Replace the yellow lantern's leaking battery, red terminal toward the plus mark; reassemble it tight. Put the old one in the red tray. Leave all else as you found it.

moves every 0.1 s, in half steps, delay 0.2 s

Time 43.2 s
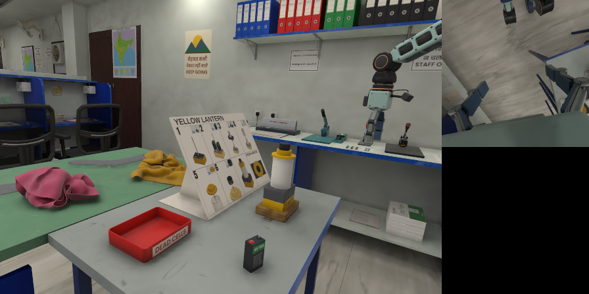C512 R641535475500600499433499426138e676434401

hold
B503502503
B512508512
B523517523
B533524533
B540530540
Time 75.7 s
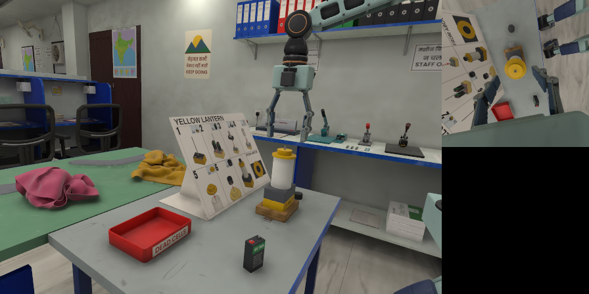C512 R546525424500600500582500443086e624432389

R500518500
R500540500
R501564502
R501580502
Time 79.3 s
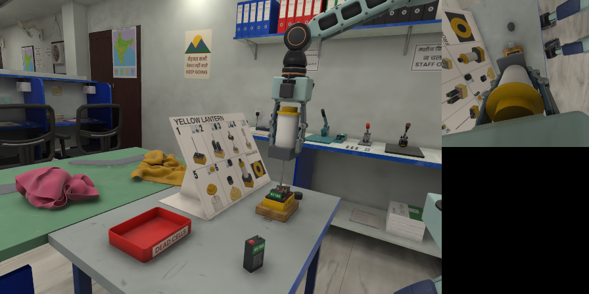C512 R546530424500600500582500443061e623433390

R477472468
R461476448
R449484434
R443508428
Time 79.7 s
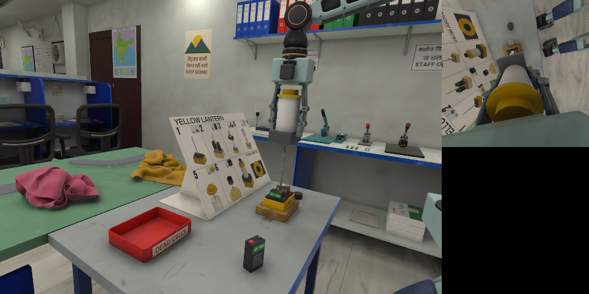C512 R544520421500600500582500443061e624432388

R443534429
R448560441
R455578455
R464590467
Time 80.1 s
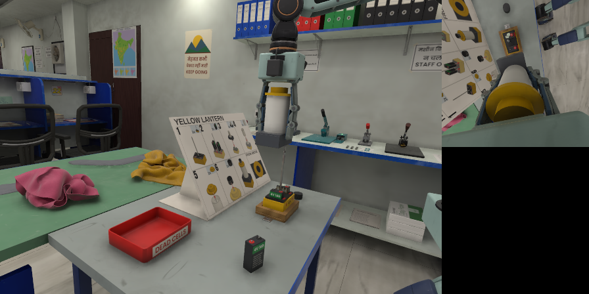C512 R532521405501600500582499443061e616434388

R469596473
R473598478
R473598480499498503500
R475598479
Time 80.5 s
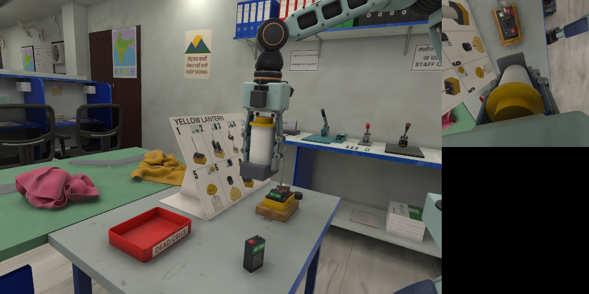C512 R524540397501600500582499443061e605439391

R475596479
R479584484
R485568489
R491548493
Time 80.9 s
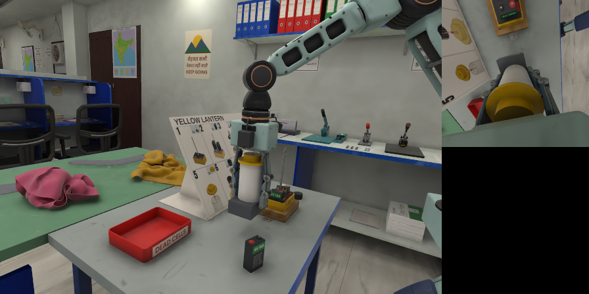C512 R518562392501600500583499444061e593447393

R497532497
R500516500
hold
hold
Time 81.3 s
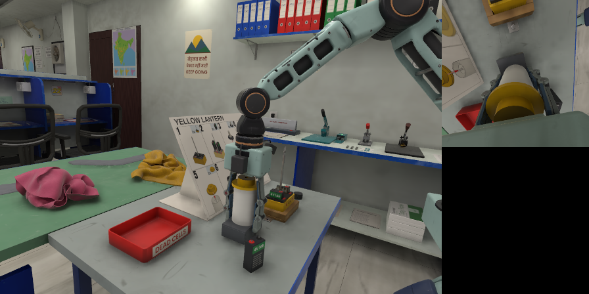C512 R516574390500600500583500444061e587452393

R501502502500500500523
hold
hold
hold
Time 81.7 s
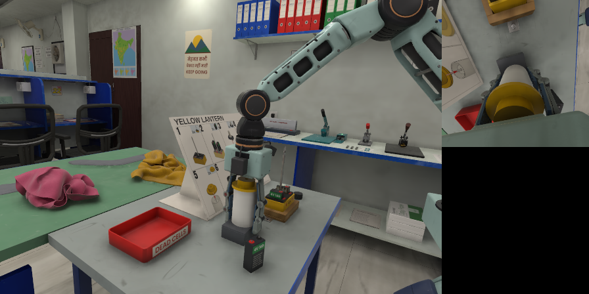C512 R516575391500600500583500444066e586452393

hold
hold
R500490500
R500474500
R500448500
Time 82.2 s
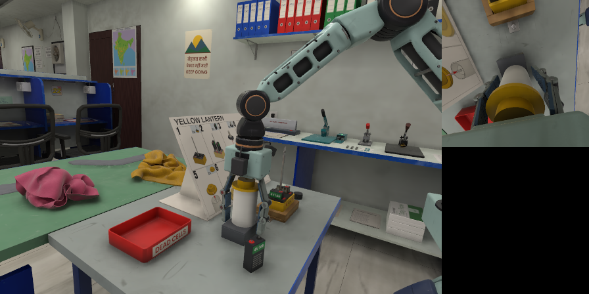C512 R516575391500600500583500444084e586452393

R500424500
R502408499
R501404497
R500414500
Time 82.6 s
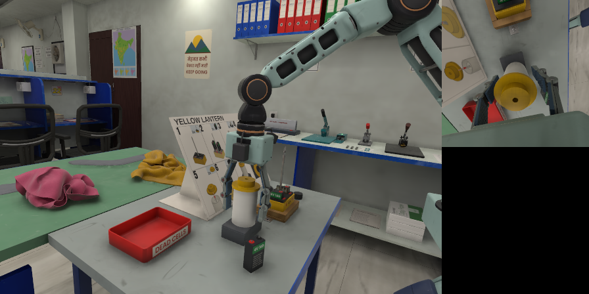C512 R516564391500600500583500444084e591448393

R501434502
R507454506500500500497
R516458513498500501500
R530454527496500501497
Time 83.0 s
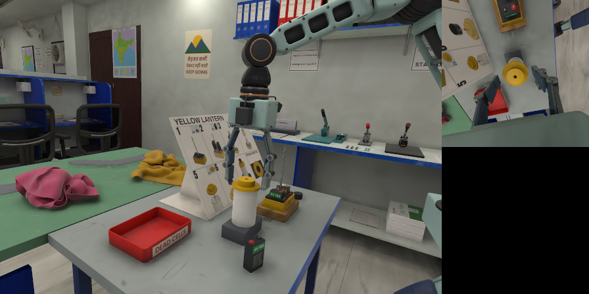C512 R516546391500600500583500444084e598443391

R545446545
R555442556498502501500
R560446563496502501500
R564460568494500502494
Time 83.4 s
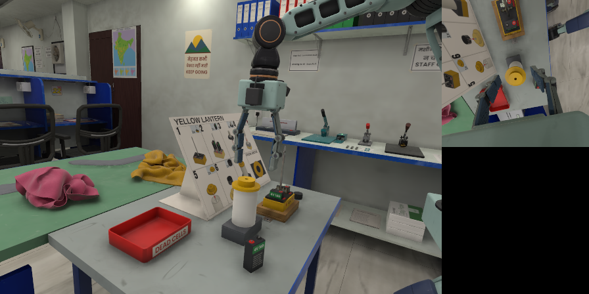C512 R524533398498600498583500444080e611437390

R567472575494500502500
R565490576494500502494
R565510580494500502500
R558534574494500502494
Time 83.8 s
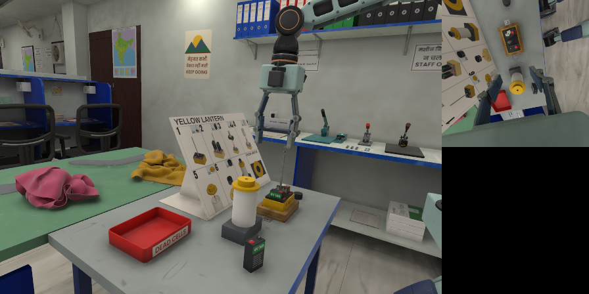C512 R536526412496600495582500443074e620434390

R549558567493500505500
R536578550493500505494
R520590531493500505500
R508588514495500504497
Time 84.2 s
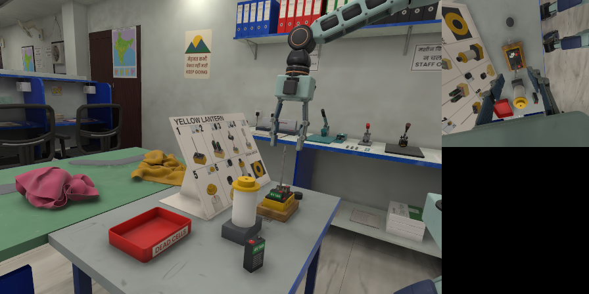C512 R549533428493599489582500443062e625433392

R501576502496500501500
R496550491499500503500
R496530491499500503500
R498516494
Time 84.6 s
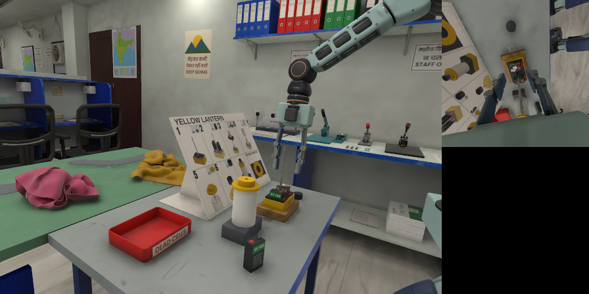C512 R551553432490598484582499443054e620436401

R497510499
R499504498
hold
R500500500
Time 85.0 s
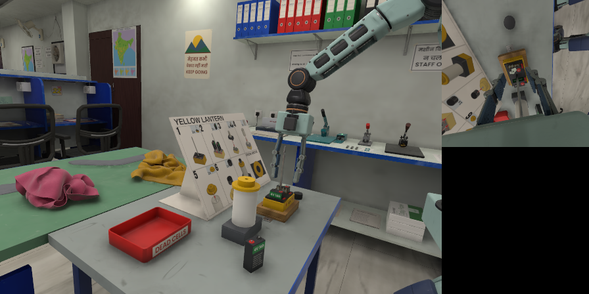C512 R551556431489598484582500443054e619437402

hold
hold
R500516500498502501496
R498532501
R498536501500500500500
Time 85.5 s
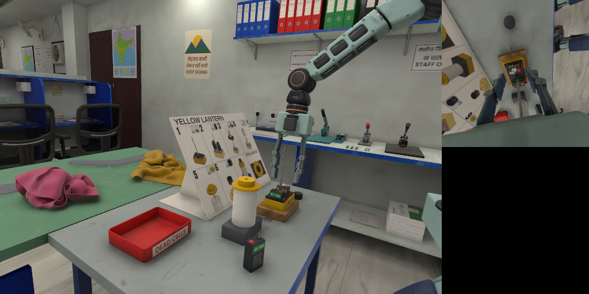C512 R551556430489598484582500443054e619437402

R500532500
R500518500
R500506500
hold
